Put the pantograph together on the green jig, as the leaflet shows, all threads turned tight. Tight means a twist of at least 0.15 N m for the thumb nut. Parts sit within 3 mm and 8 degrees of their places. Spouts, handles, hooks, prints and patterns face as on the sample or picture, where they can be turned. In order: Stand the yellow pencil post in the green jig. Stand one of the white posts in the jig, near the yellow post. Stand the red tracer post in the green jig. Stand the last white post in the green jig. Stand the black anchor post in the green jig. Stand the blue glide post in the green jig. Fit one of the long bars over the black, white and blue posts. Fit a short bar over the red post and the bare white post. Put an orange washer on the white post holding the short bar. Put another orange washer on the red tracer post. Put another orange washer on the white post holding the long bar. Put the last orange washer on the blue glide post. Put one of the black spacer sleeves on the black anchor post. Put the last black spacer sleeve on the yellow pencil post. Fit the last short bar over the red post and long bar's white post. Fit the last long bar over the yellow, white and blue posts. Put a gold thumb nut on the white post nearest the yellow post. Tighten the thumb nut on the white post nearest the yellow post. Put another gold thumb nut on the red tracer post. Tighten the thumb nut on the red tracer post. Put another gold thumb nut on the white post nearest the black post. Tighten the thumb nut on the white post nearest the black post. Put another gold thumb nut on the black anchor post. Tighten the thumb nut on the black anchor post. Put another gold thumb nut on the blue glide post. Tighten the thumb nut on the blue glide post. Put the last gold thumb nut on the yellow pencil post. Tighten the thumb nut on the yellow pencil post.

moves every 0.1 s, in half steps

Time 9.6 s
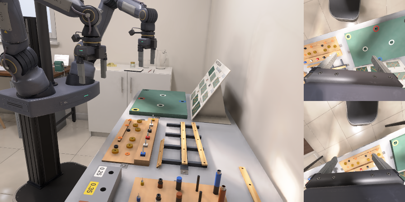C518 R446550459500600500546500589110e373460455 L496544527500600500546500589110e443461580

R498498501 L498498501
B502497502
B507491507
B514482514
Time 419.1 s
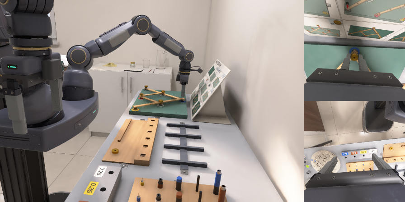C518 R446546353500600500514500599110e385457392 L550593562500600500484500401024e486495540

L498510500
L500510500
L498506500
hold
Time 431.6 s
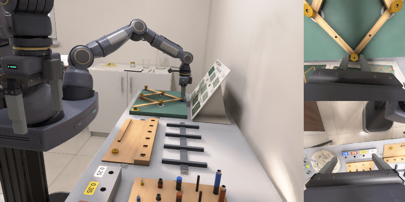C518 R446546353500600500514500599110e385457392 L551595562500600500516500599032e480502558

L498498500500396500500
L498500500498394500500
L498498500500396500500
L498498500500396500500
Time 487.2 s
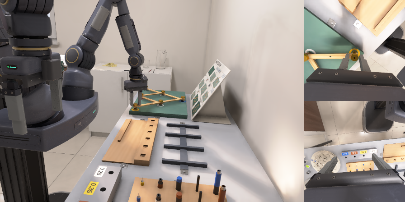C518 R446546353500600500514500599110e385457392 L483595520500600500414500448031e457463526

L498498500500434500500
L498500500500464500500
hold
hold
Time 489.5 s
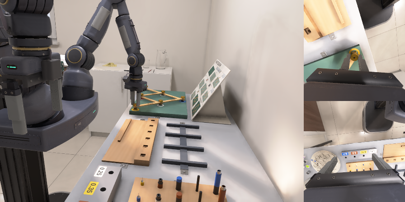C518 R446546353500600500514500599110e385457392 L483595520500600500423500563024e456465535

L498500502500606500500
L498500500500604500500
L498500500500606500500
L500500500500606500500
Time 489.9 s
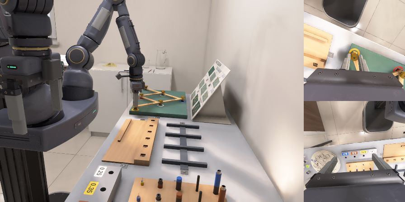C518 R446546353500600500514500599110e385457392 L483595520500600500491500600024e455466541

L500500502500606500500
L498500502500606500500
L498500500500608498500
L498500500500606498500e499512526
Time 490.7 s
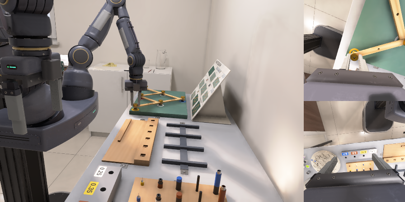C518 R446546353500600500514500599110e385457392 L483595520500600500600500507024e455470551

L500500500500604498500
L500500500500606498500
L500500500500604500500
L500500500500606500500
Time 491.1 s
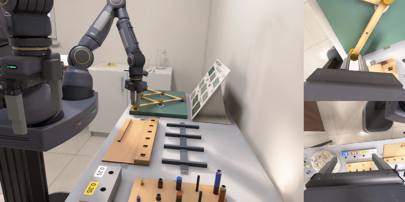C518 R446546353500600500514500599110e385457392 L483595520499600500575501434024e454473555

L500500500500600498500
L498500500500590498500
L498500500498568500510e496512518
L500500500498538500507
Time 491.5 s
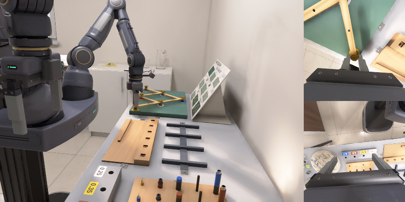C518 R446546353500600500514500599110e385457392 L483595520500600500525500403024e454475558

hold
L498500500500502498500
L498500502500496500500
L498500502500474500500
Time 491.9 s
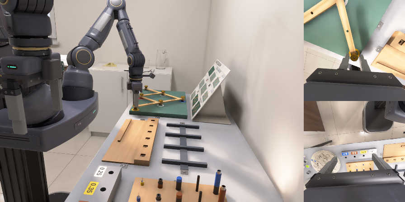C518 R446546353500600500514500599110e385457392 L483596520500600500524500403031e454475558

L498500500500446500500
L498498500500420500500
L498498500500402500500
L498498500500396500500
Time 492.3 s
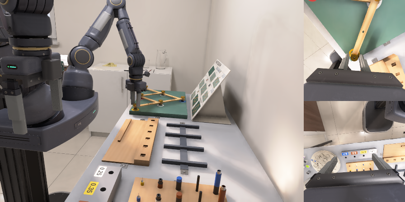C518 R446546353500600500514500599110e385457392 L483596520500600500578500438031e454473555

L498498500500396500500
L498500500500396500500
L498500500500394500500
L498498500500394500500e502492488
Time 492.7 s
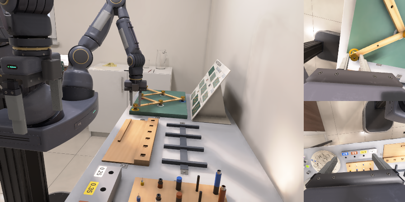C518 R446546353500600500514500599110e385457392 L483596520500600500600500501031e454471551

L498498500500394500500
L500500500500396500500
L500500502500396500500
L498498502500396500500
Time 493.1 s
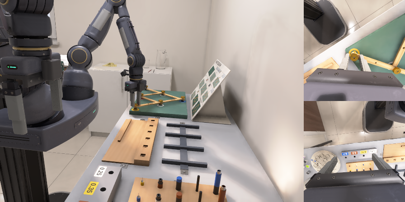C518 R446546353500600500514500599110e385457392 L483596520500600500561500579031e455469547

L498498500500396500500
L498498500500394500500
L498500500500394500500
L498500500500396500500
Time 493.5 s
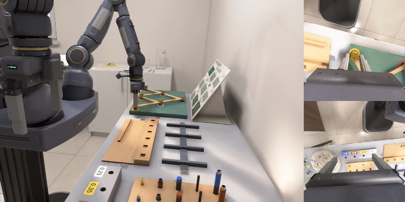C518 R446546353500600500514500599110e385457392 L483596520500600500487500599031e456467542

L498500500500396500500
L498498500500396498500
L498498502500396500500
L498498500498396500500e500496482
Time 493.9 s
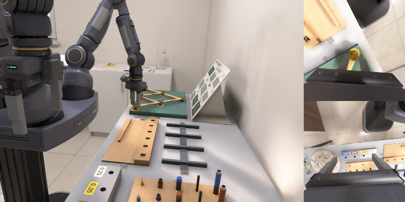C518 R446546353500600500514500599110e385457392 L483595520500600500427500568031e456465536

L500500500500394500500
L498500500500394500500
L498500500500396498500
L498498502500396500500
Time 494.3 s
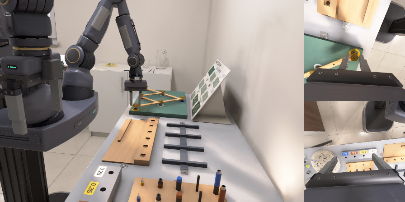C518 R446546353500600500514500599110e385457392 L483596520500600500401500485031e457464530

L498498502500398500500
L498500502500412500500
L498500500500432500500e500500484
L500498500500462500500
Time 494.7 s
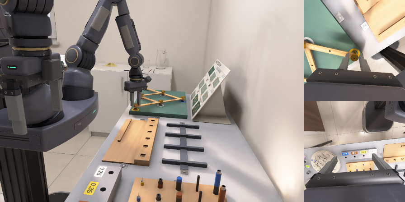C518 R446546353500600500514500599110e385457392 L483596520500600500427500432031e457463524

hold
hold
L498500502500502500469
hold
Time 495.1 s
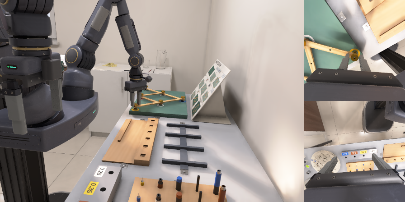C518 R446546353500600500514500599110e385457392 L483595520500600500428500431031e457463524

L498500500
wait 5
L498500500
hold
hold
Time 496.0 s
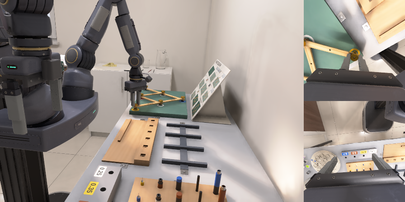C518 R446546353500600500514500599110e385457392 L483596520500600500427500431024e457463524

L498500500500524500500
L498500500500552500500
L498500500498576500500
L498500500498590500500
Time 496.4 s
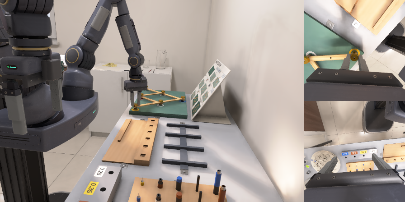C518 R446546353500600500514500599110e385457392 L483596520500600500405500469024e457463527

L498500500500596500500
L498500500500598500500
L498500500500600500500
L498500500500600500500
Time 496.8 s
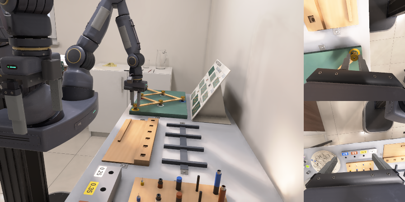C518 R446546353500600500514500599110e385457392 L483596520500600500409500542024e456464533

L498500500500596500500e499508536
L498500500500598500500
L500502500498598500500
L500502500500598500500
